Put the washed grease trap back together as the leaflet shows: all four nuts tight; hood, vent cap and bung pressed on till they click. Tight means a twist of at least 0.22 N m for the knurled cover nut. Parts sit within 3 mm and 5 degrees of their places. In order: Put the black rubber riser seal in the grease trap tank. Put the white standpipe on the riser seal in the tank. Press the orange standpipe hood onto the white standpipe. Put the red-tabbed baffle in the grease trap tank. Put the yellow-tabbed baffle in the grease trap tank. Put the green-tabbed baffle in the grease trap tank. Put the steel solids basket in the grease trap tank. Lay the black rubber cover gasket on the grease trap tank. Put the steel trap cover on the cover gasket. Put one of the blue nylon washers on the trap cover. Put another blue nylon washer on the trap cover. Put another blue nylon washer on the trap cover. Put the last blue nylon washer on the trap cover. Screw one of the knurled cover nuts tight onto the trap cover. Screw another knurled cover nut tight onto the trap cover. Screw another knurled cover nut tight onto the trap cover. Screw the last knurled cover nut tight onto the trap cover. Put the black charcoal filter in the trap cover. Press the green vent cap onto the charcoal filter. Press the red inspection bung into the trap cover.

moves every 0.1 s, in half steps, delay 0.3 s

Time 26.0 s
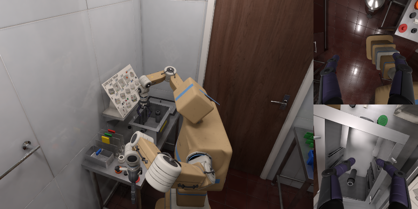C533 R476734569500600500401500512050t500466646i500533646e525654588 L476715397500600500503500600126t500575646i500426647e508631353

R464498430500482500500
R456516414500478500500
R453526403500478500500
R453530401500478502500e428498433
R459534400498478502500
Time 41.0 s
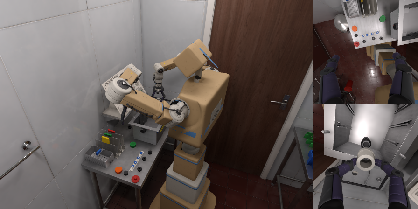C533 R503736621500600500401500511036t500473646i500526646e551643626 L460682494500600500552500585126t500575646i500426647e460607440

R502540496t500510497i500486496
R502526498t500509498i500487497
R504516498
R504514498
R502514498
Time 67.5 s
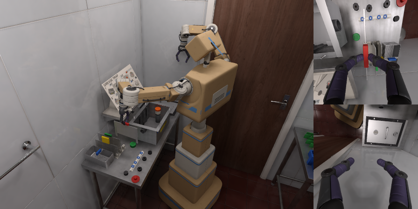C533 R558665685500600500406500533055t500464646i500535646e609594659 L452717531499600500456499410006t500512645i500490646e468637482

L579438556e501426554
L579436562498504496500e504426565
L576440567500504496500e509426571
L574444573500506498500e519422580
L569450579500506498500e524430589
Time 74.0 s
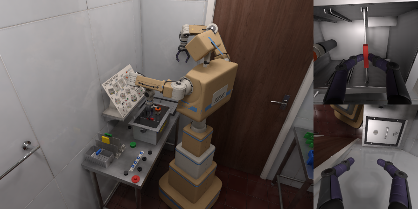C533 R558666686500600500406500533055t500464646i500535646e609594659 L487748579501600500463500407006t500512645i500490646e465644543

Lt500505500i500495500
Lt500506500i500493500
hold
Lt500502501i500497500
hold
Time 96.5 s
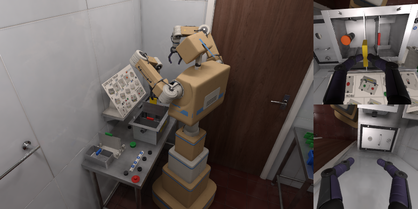C533 R540666675500600500405500532055t500464646i500535646e591594649 L493710593496600503463501407006t500510645i500488646e473612549

hold
L500498496
hold
hold
L502518496e501510508
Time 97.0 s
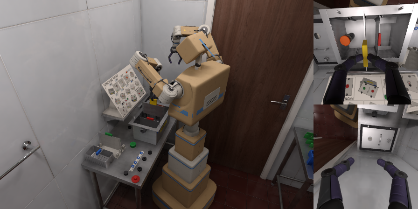C533 R540666675500600500405500532055t500464646i500535646e591594649 L493712594496600503462501407006t500510645i500488646e473614550

L502544498e498528518
L500572498e496550526
L500588498e495564530
L500592496502500500500e495570528
L500590496e500570526
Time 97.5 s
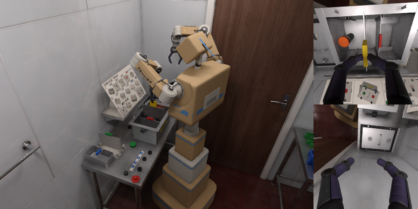C533 R540666675500600500405500532055t500464646i500535646e591594649 L493721594496600503462501407006t500510645i500488646e472619553

L501572494
L500556496
L500538496
L502528496
L500520498
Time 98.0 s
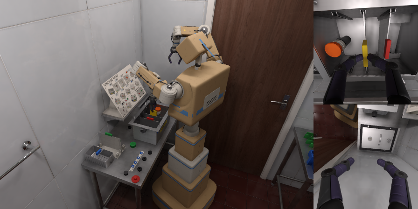C533 R540666675500600500405500532055t500464646i500535646e592594649 L493742594496600503462501407006t500510645i500488646e472635559

L500514498
L500508496
hold
hold
L500480498500502500500
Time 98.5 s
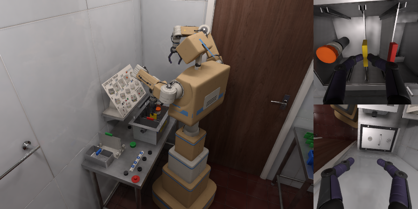C533 R540666675500600500405500532055t500464646i500535646e591594649 L493748594496600503462501407005t500510645i500488646e472640560

L502462498500504500500
L502448498502506502500
L500444496500506502500e503456492
L500444496500506500500e503454490
L500442496500506500500
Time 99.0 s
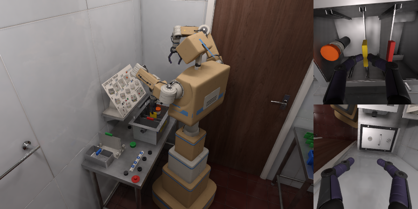C533 R540666675500600500405500532055t500464646i500535646e591594649 L493742594495600504460502408006t500510645i500488646e472635559

L500444496500506500500
L500446496500506500500
L500444498500508500500
L502444498500508500500
L502444496500506502500
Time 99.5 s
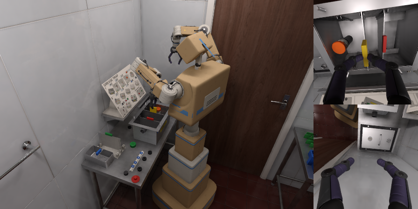C533 R540666675500600500405500532055t500464646i500535646e591594649 L493729593495600504455502411006t500510645i500488646e472624555

L500446496500506502500
L500444498500508500500
L500446498500508500500e510464483
L500444496500506500500e512464481
L500444496500506500500e510466481
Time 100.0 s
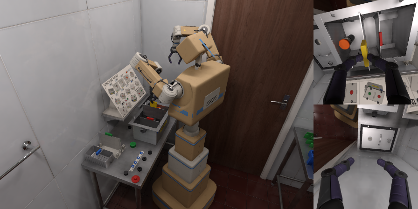C533 R540666675500600500405500532055t500464646i500535646e591594649 L493715593495600505450502413006t500510645i500488646e472615550

L500450496500506500500
L500460498500506502500
L500476498
hold
hold
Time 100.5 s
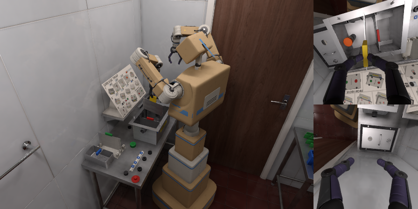C533 R540666675500600500405500532055t500464646i500535646e591594649 L493703593495600505445502416006t500510645i500488646e475606546

hold
hold
hold
L502500496
L502506496
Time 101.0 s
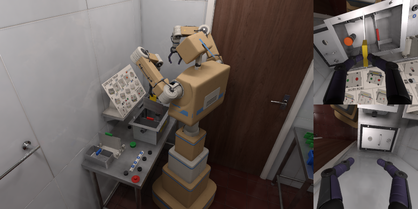C533 R540666675500600500405500532055t500464646i500535646e591594649 L492702594494600505445501416006t500510645i500488646e475606545

L502508496
L502508498498500500500
L502508498
L500508496
L500508496
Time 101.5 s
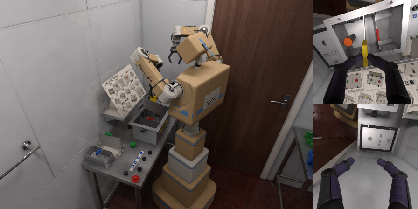C533 R540666675500600500405500532055t500464646i500535646e591594649 L493704594494600504445500416006t500510645i500488646e475607547

L500508496
L502508498
L502504498500492500500
L502500498500482500500
L500498498502476500500
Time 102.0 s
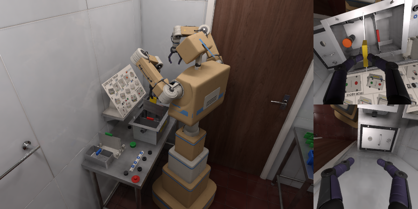C533 R540666675500600500405500532055t500464646i500535646e591594649 L493707593494600504445500416006t500510645i500488646e475609548

L500498496502476500500
L500502496500484500500
L500506496500492500500
L500508496
L500508496
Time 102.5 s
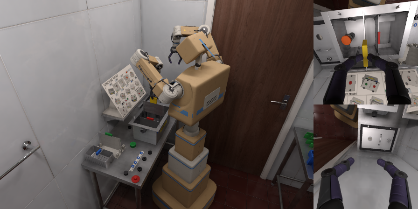C533 R540666675500600500405500532055t500464646i500535646e591594649 L493708594494600503460501408006t500510645i500488646e474611549

L502508496500500500500
L502506498
hold
L500498496
hold
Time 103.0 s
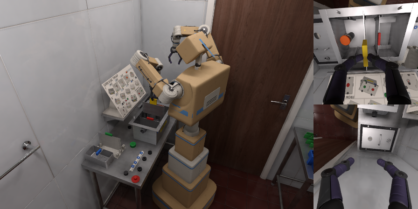C533 R540666675500600500405500532055t500464646i500535646e591594649 L493711594494600503462501408006t500510645i500488646e474613550

hold
hold
hold
L500496498
hold
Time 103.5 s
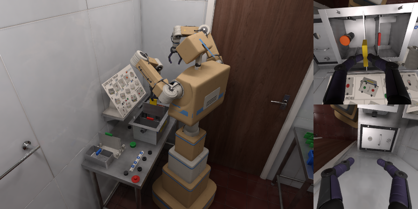C533 R540666675500600500405500532055t500464646i500535646e591594649 L493711593494600503462501408006t500510645i500488646e474613550

hold
L500500496
L500518496e501512510
L500542496e500528518
L500568498e498548526
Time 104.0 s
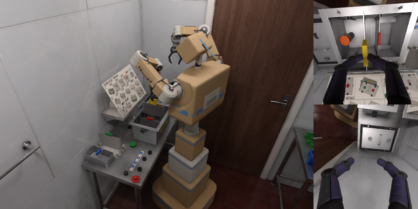C533 R540666675500600500405500532055t500464646i500535646e591594649 L493712594494600503462501408006t500510645i500488646e474613550

L500586498e495564530
L500594498e497572532
L500590496e498570526
L501576494e500560520
L500554496
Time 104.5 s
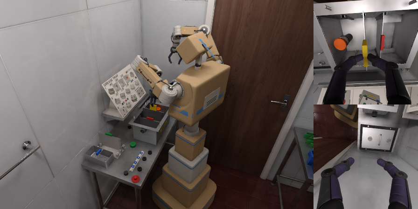C533 R540666675500600500405500532055t500464646i500535646e591594649 L493731594494600502462500408006t500510645i500488646e473626557

L502536498
L502524496
L500518496
L500516498
hold
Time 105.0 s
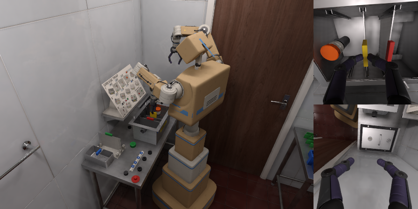C533 R540666675500600500405500532055t500464646i500535646e592594649 L493746594494600503462500408006t500510645i500488646e473637560

L500500498
L500498496
hold
Lt500486493i500524488
Lt500495498i500509497
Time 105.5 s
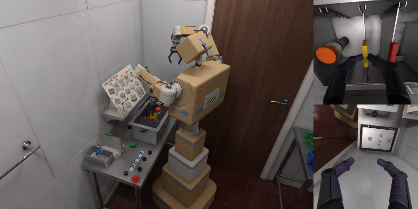C533 R540666675500600500405500532055t500464646i500535646e592594649 L493748594494600503462501408005t500510645i500488646e473639561

Lt500501500i500499500
Lt500503500i500497500
Lt500504500i500495500
Lt500511500i500490500
hold
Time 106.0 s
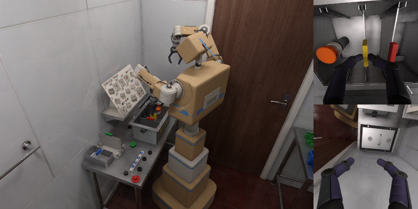C533 R540666675500600500405500532055t500464646i500535646e592594649 L493748594494600503462501408011t500513646i500486646e473639561

Lt500506500i500495500
hold
hold
hold
hold
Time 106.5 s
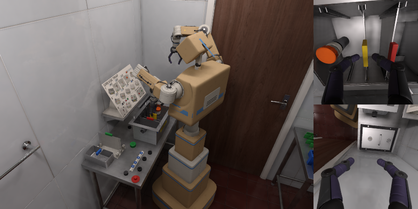C533 R540666675500600500405500532055t500464646i500535646e591594649 L493748594494600503462501408028t500523646i500478646e473639561

L500492498
L500472498
L497450492
L477442472
L452446451
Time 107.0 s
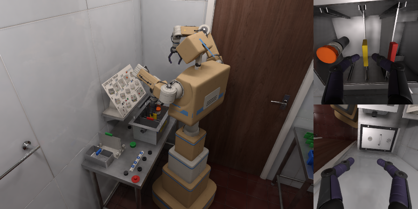C533 R540666675500600500405500532055t500464646i500535646e591594649 L493745594494600503462501408028t500523646i500478646e473638560

L434464436498500498500
L428482427e435492422
L429488421498500498500e434504412
L433486417498498498500e439510404
L437482416498498498500e447512399
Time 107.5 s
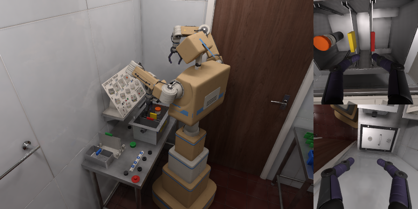C533 R540666675500600500405500532055t500464646i500535646e591594649 L480735582495600503462501408028t500522646i500478646e461629546

L440480414498500498500e454518391
L440478414498500498500
L436478416
L431482423496500498500e487512402
L424486431
